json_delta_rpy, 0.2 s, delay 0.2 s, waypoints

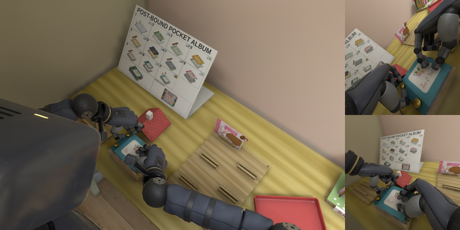R 405 103 89, 8 70 -71, 100 -9 1, 8, tips 15 35 124, 23 58 126, 6 59 125, -10 40 66, -21 39 60. L 468 181 68, 0 0 -100, -77 64 0, 11, tips 17 -28 106, 18 -66 108, 6 -43 74, -10 -40 65, -21 -39 59. Base. Camera 61 -177 896, 54 26 -80, 45 -89 2

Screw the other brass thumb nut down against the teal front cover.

{"right": {"position": {"x": -0.6, "y": -0.8, "z": -4.3}, "rotation": {"roll": 0.0, "pitch": 0.9, "yaw": -0.4}, "thumb": {"thumb_x": 0.0, "thumb_y": -0.1, "thumb_z": 0.0}, "index": {"index_x": -0.1, "index_y": -0.1, "index_z": -0.8}, "middle": {"middle_x": -0.1, "middle_y": 1.9, "middle_z": 1.6}, "ring": {"ring_x": 0.0, "ring_y": -0.1, "ring_z": 0.3}, "little": {"little_x": 0.5, "little_y": 0.0, "little_z": -0.2}}, "left": {"position": {"x": 0.0, "y": 0.0, "z": -2.0}, "rotation": {"roll": 0.3, "pitch": 0.1, "yaw": -0.6}, "grip": 0.04, "thumb": {"thumb_x": 0.1, "thumb_y": -2.0, "thumb_z": 0.2}, "index": {"index_x": 1.2, "index_y": 9.8, "index_z": 0.1}, "middle": {"middle_x": 0.0, "middle_y": 0.0, "middle_z": 0.4}, "ring": {"ring_x": -0.1, "ring_y": 0.0, "ring_z": 0.1}, "little": {"little_x": 0.2, "little_y": 0.2, "little_z": -0.4}}, "base": {"forward": 0.1, "left": 0.0, "turn_left": -0.1}}
